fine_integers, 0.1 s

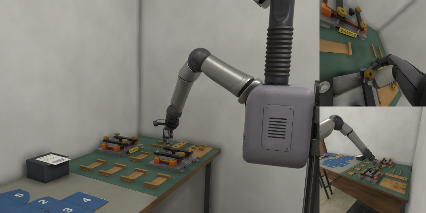R 493 -451 922, 1 -1 -100, 45 -89 1, 22, tips 12 20 105, 19 55 106, 5 55 106, -8 36 47. Base. Camera 106 853 1307, 31 -94 -15, -95 -31 2
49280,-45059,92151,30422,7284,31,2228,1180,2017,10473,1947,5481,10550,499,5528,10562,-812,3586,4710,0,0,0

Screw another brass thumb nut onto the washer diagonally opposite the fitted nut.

49207,-45154,92150,31374,-19,24,743,1377,3497,10142,1838,4688,10333,472,4787,10235,-808,3513,4780,-7,5,0
